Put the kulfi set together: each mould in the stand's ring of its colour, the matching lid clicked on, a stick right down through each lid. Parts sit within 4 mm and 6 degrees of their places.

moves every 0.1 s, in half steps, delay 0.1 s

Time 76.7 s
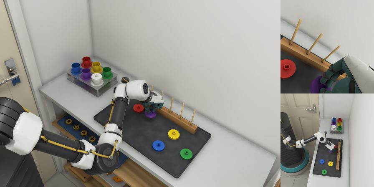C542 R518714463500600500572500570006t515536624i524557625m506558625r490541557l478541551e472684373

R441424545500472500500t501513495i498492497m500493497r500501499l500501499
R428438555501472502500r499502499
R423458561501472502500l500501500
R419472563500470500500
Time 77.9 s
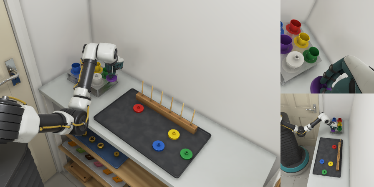C542 R467699504500600500511500599006t515536624i524557625m506557625r489543556l478542551e438685414

R415496564500472500500
R416496562500474500500
R413498565502474499500
R416498562502476499500
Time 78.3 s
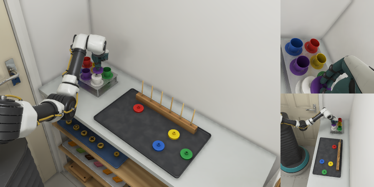C542 R449699519500600500490500600006t515536624i524557625m506557625r489543556l478542551e427676425

R424502555500478500500
R439506546500484500500
R457508530503490501500
R476506515503494501500
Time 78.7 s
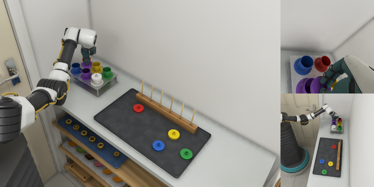C542 R436701530500600500478500597006t515536624i524557625m506557625r489543556l478542551e421667432

R490504504
hold
hold
hold
R497516495504500500500
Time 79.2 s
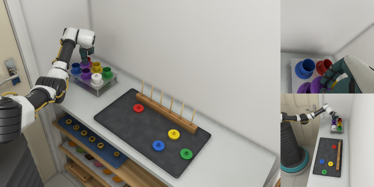C542 R435702531500600500477500597006t515536624i524557625m506557625r489543556l478542551e420666432

R498536494508500497500
R498538494506500498500
R498528497
R499522498
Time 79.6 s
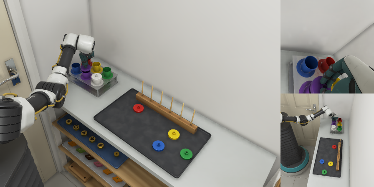C542 R435709530501600504477496597006t515536624i524557625m506557625r489543556l478542551e420671430

R497516499
R497516499497500499500
R496518500496500500500
R497524499496500500500
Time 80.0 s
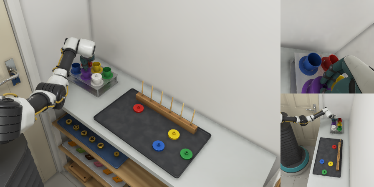C542 R435713531501600503477497597006t515536624i524557625m506557625r489543556l478542551e420670431

R499532498494500502500
R499532498
hold
hold
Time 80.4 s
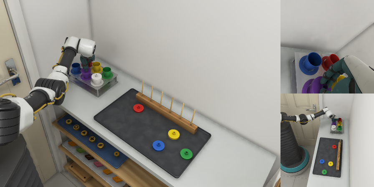C542 R435714531500600501477499597006t515535624i524556625m506556624r489543556l478542551e420667432

R496514498
R496500498t501511497i499495498m500496498
R497496499t500504499i500498499m500498499
R498496497t500499500i500501500m500501500
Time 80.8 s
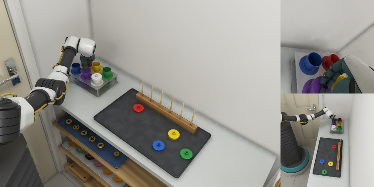C542 R435713531500600500477500597007t515535624i524556625m506556624r489543556l478542551e420668432

Rt500497499i500504500m500504500
Rt500496499i500506500m500506500
Rt500494500i500508500m500508500r500498504l501498503
Rt500497501m500506501r500499503l500499503
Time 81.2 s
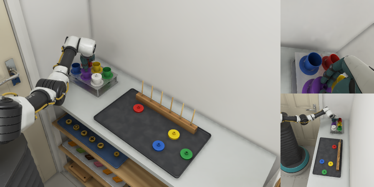C542 R435713531500600500477500597015t514531623i524560625m506561624r489543556l478542551e420668431

Ri500503501m500503501r500498507l500499504
R498492497r500500504l500499502
R500476496500502500500r500500504l501498504
R508458490500506500500r500500502
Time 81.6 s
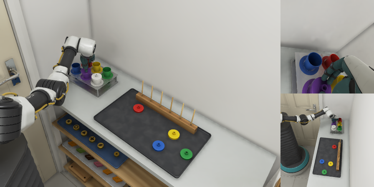C542 R435713530500600500477500597022t515529624i524565626m506565625r490541562l478540555e420669431

R535456473500514500500r500500502l501499503
R561466454500522500500r500500502
R576480445500528500500l501500502
R580486442499530498500r500499501
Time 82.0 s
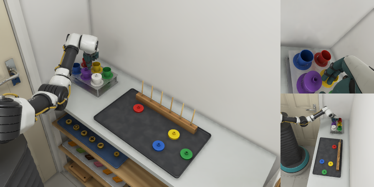C542 R444705524500600501489499599021t515529624i524565626m506565625r490541565l479539558e425676425

R580492442499530498500
R574494446500528500500
R559496455498520501500
R542496469500514500500
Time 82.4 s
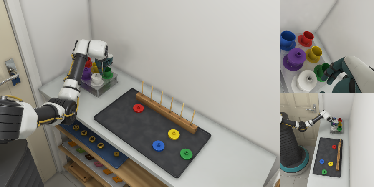C542 R462704512500600500511500599021t515529624i524565626m506565625r490540566l479539560e434683417

R520496483
hold
R497496499
hold
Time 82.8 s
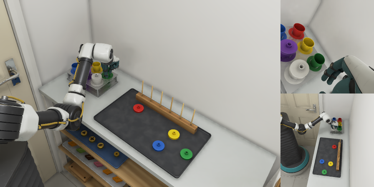C542 R466704509500600500515500599021t515529624i524565626m506565625r490540566l479539560e435684416

B500500499
B496497492
B489491480
R500494493500500500500 B482484466
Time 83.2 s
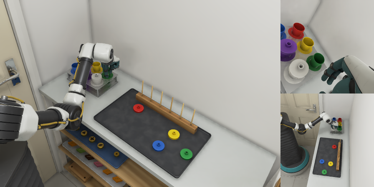C542 R469704507500600500517500599021t515529624i524565626m506565625r490540566l479539560e438684412

B476479453
B471475444
B468473440
B467473439
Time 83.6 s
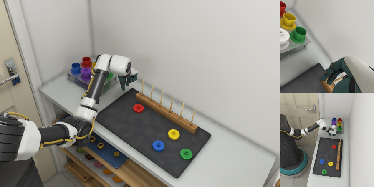C542 R497704476500600500531500595021t515529624i524565626m506565625r490540566l479539560e453684386

B468474439
B472477445
B477480454
B483485467
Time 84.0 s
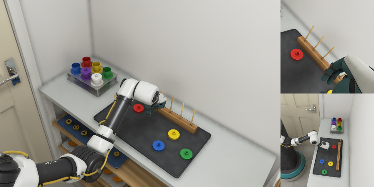C542 R523704436500600500548500588021t515529624i524565626m506565625r490540566l479539560e464684358

B490492481
hold
R497500507
hold
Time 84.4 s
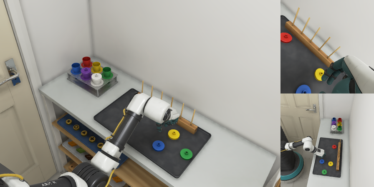C542 R529704425500600500552500585021t515529624i524565626m506565625r490540566l479539560e465684352

hold
hold
hold
hold
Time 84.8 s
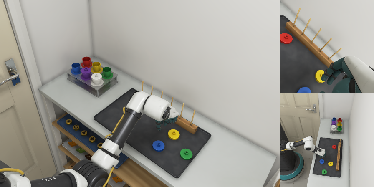C542 R529704426500600500552500586021t515529624i524565626m506565625r490540566l479539560e465684351

hold
hold
R497516502
R497540502
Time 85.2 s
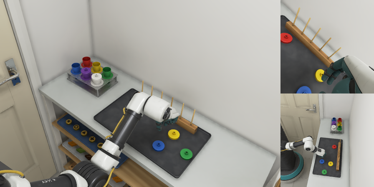C542 R529704426500600500552500586021t515529624i524565626m506565625r490540566l479539560e465684351

R496566500
R496576500
R496570500
R497552499
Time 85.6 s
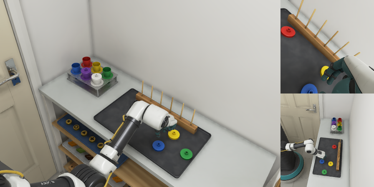C542 R529720426500600500552500586021t515529624i524565626m506565625r490540566l479539560e462687349

R497526499
R497506499
hold
hold
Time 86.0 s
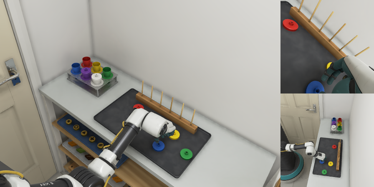C542 R529725426500600500552500586021t515529624i524565626m506565625r490540566l479539560e462688349

R498516497
R500536496i500499500
R500540496t501505499i500497499m500498499l500501499
R499530498t500504500i500494500m500495500l500501500
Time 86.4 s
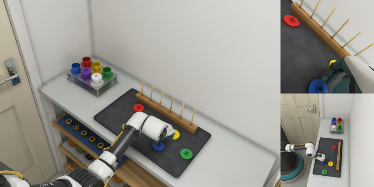C542 R529732426500600500552500586020t515530624i524564625m506565625r490540566l479539559e461689348

R497518499t500504500
Rt500502500i500496500m500496500l500500501
Rt500503500i500494500m500495500
Rt500503500i500494500m500495500
